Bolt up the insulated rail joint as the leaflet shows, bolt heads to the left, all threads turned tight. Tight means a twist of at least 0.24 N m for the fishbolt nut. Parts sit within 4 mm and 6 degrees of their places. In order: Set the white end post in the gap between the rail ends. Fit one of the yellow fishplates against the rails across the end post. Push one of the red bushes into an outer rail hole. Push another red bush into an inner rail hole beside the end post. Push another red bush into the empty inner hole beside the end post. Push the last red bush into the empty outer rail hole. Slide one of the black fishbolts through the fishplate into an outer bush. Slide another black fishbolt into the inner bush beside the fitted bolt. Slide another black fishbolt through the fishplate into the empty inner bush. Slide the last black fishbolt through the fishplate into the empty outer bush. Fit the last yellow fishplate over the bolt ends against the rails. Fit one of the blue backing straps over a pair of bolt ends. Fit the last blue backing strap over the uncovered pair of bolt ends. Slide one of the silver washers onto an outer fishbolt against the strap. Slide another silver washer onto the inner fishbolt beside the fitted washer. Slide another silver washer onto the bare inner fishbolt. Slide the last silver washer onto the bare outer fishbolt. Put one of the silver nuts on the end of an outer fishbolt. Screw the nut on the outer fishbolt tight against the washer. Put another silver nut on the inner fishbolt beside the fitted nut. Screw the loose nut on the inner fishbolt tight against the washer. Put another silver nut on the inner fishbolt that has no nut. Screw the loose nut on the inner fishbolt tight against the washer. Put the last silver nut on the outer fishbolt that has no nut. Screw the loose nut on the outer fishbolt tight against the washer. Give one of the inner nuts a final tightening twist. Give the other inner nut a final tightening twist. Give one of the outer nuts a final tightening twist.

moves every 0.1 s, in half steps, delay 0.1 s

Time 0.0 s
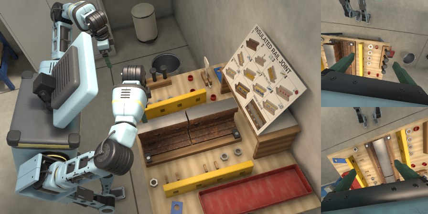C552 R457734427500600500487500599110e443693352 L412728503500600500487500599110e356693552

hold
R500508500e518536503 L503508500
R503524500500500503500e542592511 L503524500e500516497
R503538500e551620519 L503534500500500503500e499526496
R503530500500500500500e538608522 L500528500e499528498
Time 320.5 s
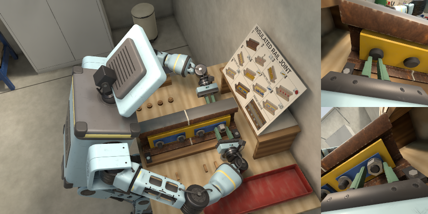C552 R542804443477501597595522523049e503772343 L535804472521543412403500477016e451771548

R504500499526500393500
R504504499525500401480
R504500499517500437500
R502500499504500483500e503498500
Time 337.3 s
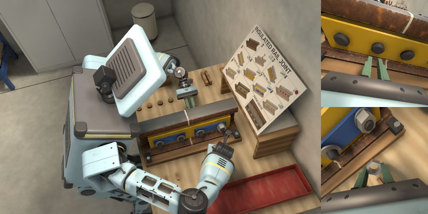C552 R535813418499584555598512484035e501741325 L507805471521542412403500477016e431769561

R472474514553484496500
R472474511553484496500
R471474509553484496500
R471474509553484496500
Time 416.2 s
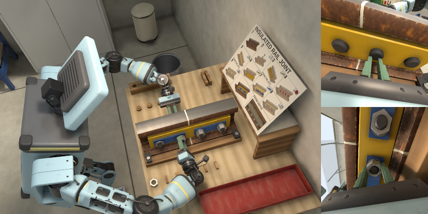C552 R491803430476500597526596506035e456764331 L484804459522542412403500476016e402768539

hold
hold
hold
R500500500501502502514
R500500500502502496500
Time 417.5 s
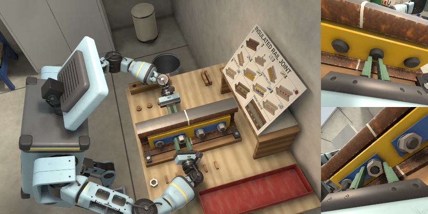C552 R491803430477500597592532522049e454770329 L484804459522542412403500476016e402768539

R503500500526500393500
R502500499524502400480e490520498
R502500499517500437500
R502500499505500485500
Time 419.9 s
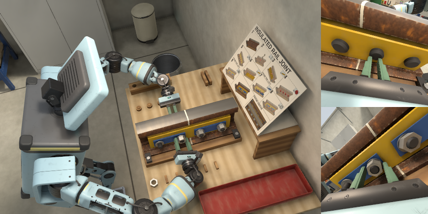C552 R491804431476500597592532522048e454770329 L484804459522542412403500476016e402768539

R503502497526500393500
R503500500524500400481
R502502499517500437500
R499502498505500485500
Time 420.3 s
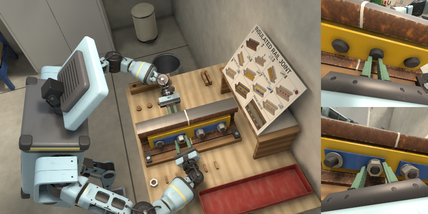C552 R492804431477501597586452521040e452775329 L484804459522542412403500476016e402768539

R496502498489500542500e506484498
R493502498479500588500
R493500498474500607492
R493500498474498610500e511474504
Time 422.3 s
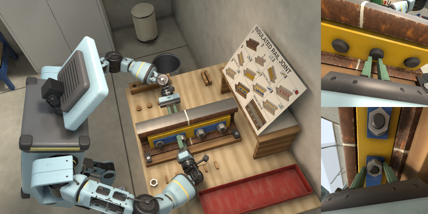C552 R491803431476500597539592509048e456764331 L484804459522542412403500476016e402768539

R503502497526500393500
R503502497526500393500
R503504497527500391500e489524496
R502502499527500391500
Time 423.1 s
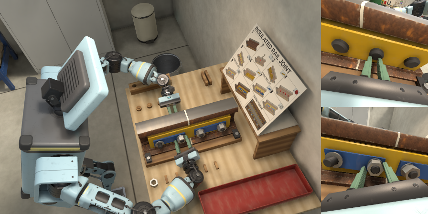C552 R492804431477500597583448520039e452775329 L484804459522542412403500476016e402767539

R495502497492498542500
R495500497480498587500
R493500498474498607492e510474499
R493498498474500610500
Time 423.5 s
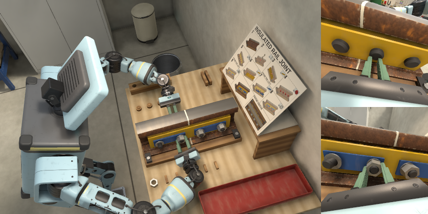C552 R492804431477500597594473523036e452774330 L484804459522542412403500476016e402768539

R495498497474500610500
R496496498474500613500e511472504
R496496498474500613500
R499496498474500610500
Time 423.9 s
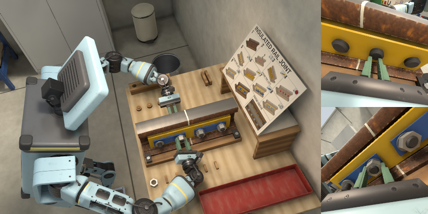C552 R491804431476500597582554520035e455768330 L484804459522542412403500476016e402768539

R500496500474500610500e511472509
R500496500475500602507
R502498499484502564500
R502500499496502517513
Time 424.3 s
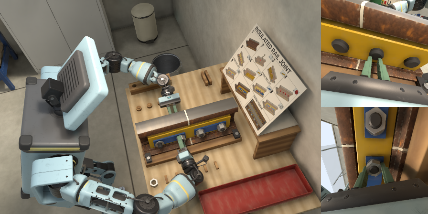C552 R491803431476500597517598504035e457763332 L484804459522542412403500476016e402768539

R502500499510502460500
R502502499520500413500e495516494
R500504497525500395500
R502502499527500391500
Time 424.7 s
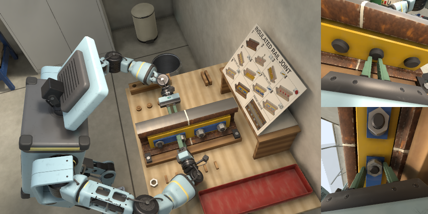C552 R491803431477500597539592509048e456764331 L484804459522542412403500476016e402768539

R502504499527502391500e490524495
R502502499527502391500
R502502499526500393500
R503504497526500393500e490526498
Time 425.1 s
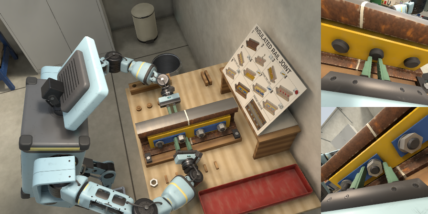C552 R491803431477500597592531522048e454770330 L484804459522542412403500476016e402768539

R503500497528500393500
R502500499525500401481
R502500499514500437500
R502500499504500483500e501498502
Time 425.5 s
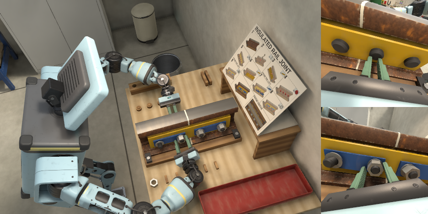C552 R492804431477500597586453521043e452776329 L484804459522542412403500476016e402768539

R496502498492500542500
R494502500480500587500
R493502498474498607492e511474501
R493500498473498612500
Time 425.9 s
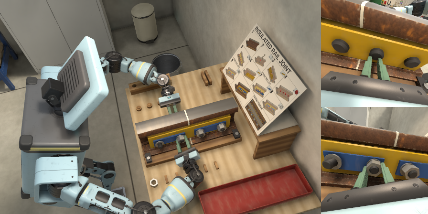C552 R492804431477500597594473522036e452774329 L484804459522542412403500476016e402768539

R494500500473498612500
R494498500473500612500e511472504
R496498498473500612500
R497498500474500610500
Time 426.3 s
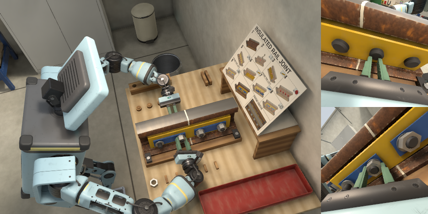C552 R491803431477500597582553520035e455768330 L484804459522542412403500476016e402768539

R499496498474500610500e511472509
R499498498476500603500
R500498500486500566500
hold
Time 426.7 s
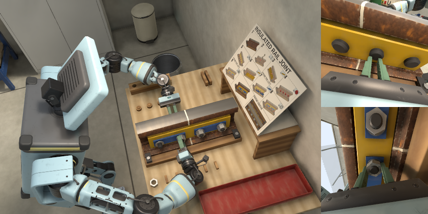C552 R491803431476500597517598504035e457763332 L484804459522542412403500476016e402768539

hold
hold
R502500499500500500514
hold
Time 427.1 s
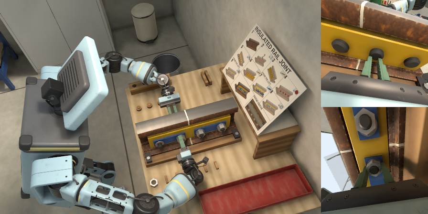C552 R491803431476500597508600501035e457762332 L484804459522542412403500476016e402768539

hold
hold
R500500497507500481500
R499502498515500444500e496510495
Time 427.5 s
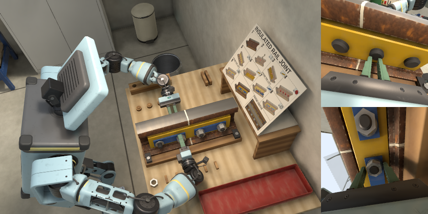C552 R491803431476500597509600502049e457762332 L484804459522542412403500476016e402768539

R499504498520502419500
R502502499523502411500
R500502497522500409500
R500502497522500409500e493516495
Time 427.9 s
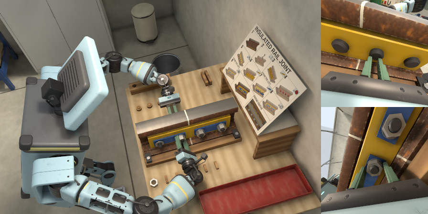C552 R491803431477500597563576515049e456766330 L484804459522542412403500476016e402768539

R502502499523500411500
R503502500523500411500
R502502499523500411500
R503500497523502411500e493516498
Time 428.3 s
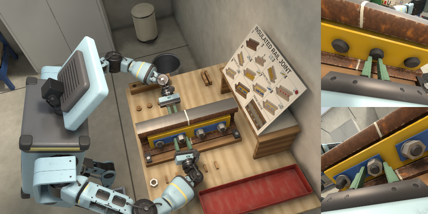C552 R491804431476500597596516524049e454771330 L484804459522542412403500476016e402768539

R503502497520502411500
R503500500520500411500
R502502499517500432500
R502500499511500467500
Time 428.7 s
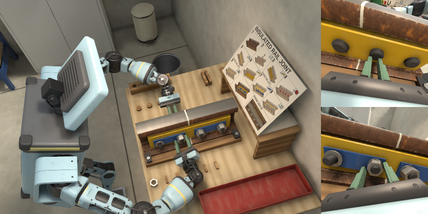C552 R492804431476500597584451521049e452775329 L484804459522542412403500476016e402768539

hold
R500500500500500500500
R502500499498500501472
hold
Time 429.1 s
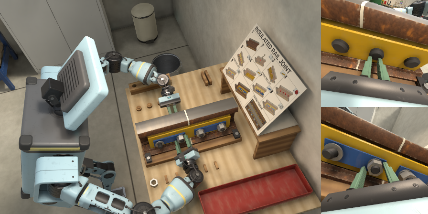C552 R492804431476500597580443519049e451776330 L484804459522542412403500476016e402768539

R500500497
hold
R497504497498500513500
R496502498492500536500
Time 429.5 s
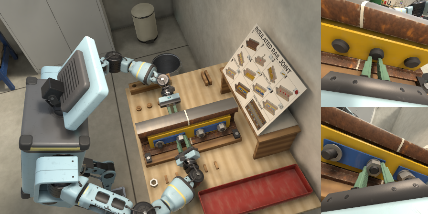C552 R492804431477500597581444520035e452776330 L484804459522542412403500476016e402768539

R496502498488500553500e506486498
R495502497488500556500
R495502497488500556500
R495502497486500557500
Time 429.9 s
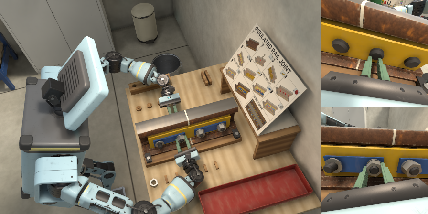C552 R492804431476500597595478523035e453773330 L484805459522542412403500476016e402768539

R495500497488500556500
R495500497490500549500
R496500498492500536500e503490500
hold
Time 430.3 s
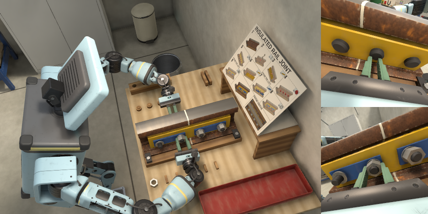C552 R492804431476501597596514524035e454771330 L484804459522542412403500476016e402768539

R497500497499502508500
hold
hold
R496500498494502529500
R495500497489502552500
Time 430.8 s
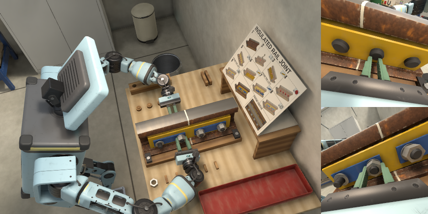C552 R492804431476501597596518524035e454770330 L484804459522542412403500476016e402768539

R495500497489502555500e504486499
R497500497491502548500
R497500497494502532500
hold
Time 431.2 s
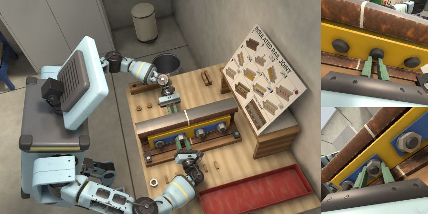C552 R492803431476500597585548521037e455768331 L484804459522542412403500476016e402767539

hold
R497500497498500504500 L475492517
R497500497500500500516 L448486540
L424486537
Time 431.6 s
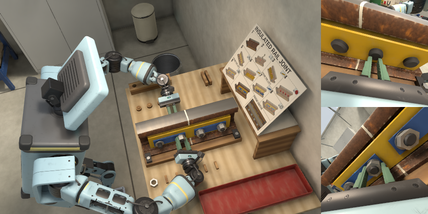C552 R491803431476500597583551521037e455768331 L482804460521542412403500477016e401767541

L407486512
L401490499
L408496492501502502500
L442514476
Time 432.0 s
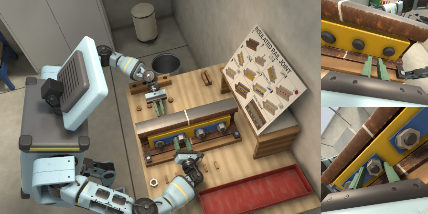C552 R491803431476500597584551520053e455768330 L463801465522542412403500476016e385764551

R500500497500500494500 L478528463e507506496
R504502478506500471500 L496524471
R503498455509500447500 L501508489500500500500
R476486433493498456500
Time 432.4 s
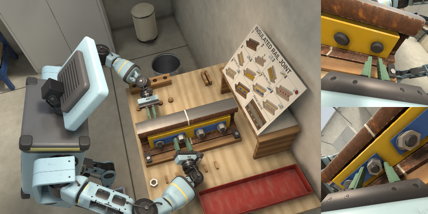C552 R491803429476500597588543521053e454769329 L455805459521542412403500477016e383764552

R449472420475498474500
R437464409466498485500e459406392
R434464406462498490500e451398402
R433464405461496492500
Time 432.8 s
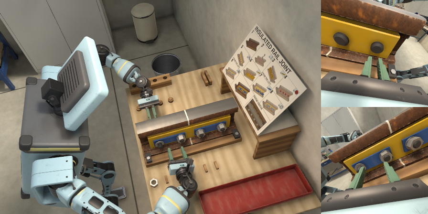C552 R483798412477519595596523519053e447756309 L455805459521542412403500477016e383764552

R430468405460496490500
R433464405461498489500
R433466405460498490500
R437478419454496490500
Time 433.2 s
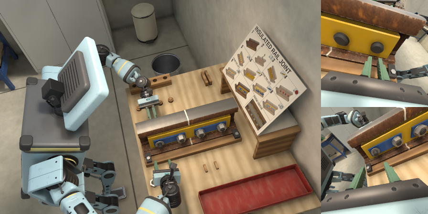C552 R468791392479547586597519514053e432739290 L455805459521542412403500477016e383765552

R449494438450496488500
R464512462448496487500e486486493
R476526484447498485500e519486513
R486534502447498485500e546476531
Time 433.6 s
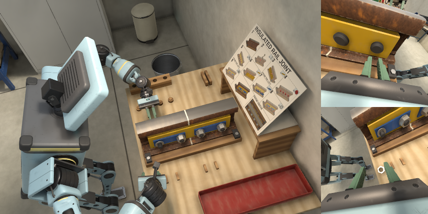C552 R457789378483575563599514510053e420735283 L455805459521542412403500477016e383765552

R491540511448498487500e565462550
R495542515448498487500e576450569
R495542518450498485500e582446591
R495550518453498486500
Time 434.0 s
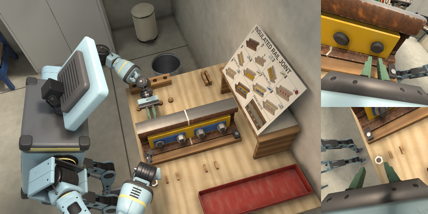C552 R455797380491595529599507507053e433727293 L455805459521542412403500477016e383764552

R496558517460498487500
R498540510475498493500
hold
hold
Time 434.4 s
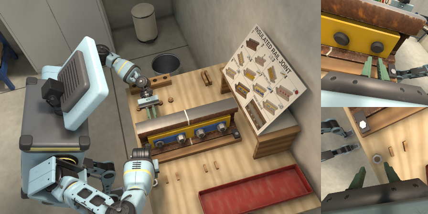C552 R454807383500600500600500508053e448721313 L455805459521542412403500477016e383764552

hold
hold
R500500503
R500500503 L500502503
